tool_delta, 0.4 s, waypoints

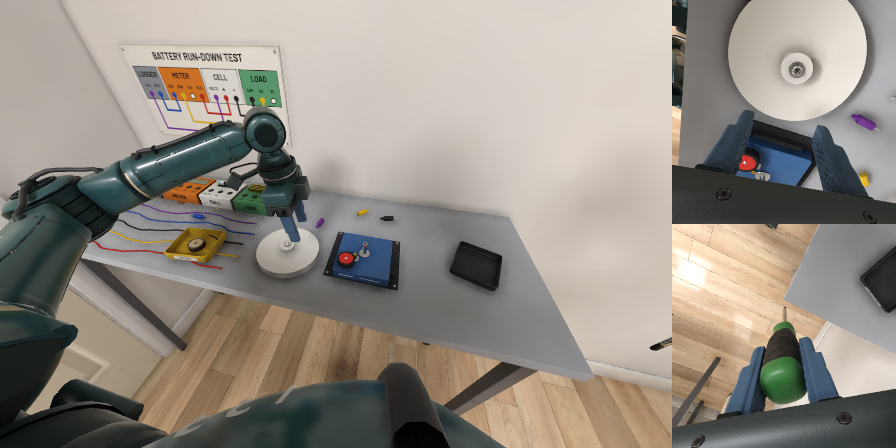R 410 146 115, 0 100 -1, -42 1 91, 29. L -84 325 373, 15 99 0, 11 -2 99, 55. Base. Camera 1242, 0 65 76, 100 0 0

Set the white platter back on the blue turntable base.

R500500500500500500471 L541511517501516508500 B500500500
